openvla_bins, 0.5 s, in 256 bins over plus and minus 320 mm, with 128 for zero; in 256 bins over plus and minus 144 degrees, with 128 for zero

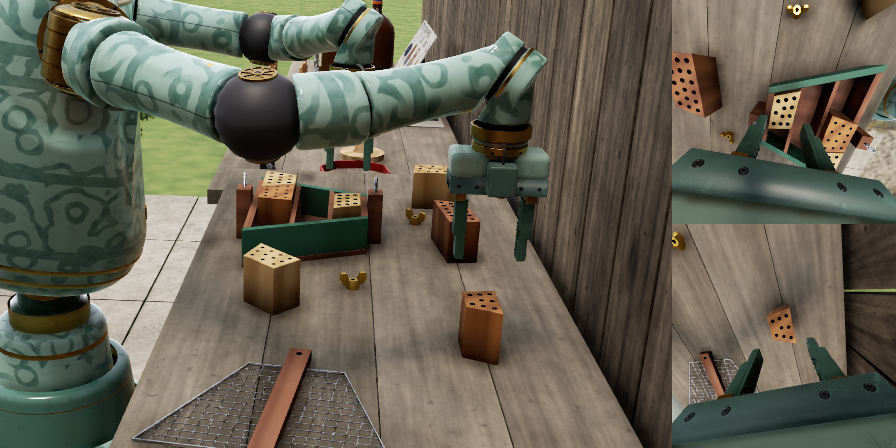R 183 29 1072, -3 94 33, 100 4 -1, 62. L 20 -99 1421, -4 95 31, -100 -4 2, 47. Base. Camera 518, 4 -94 -33

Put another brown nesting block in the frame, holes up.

127 144 138 128 128 128 143 128 128 128 128 128 128 108 128 128 128
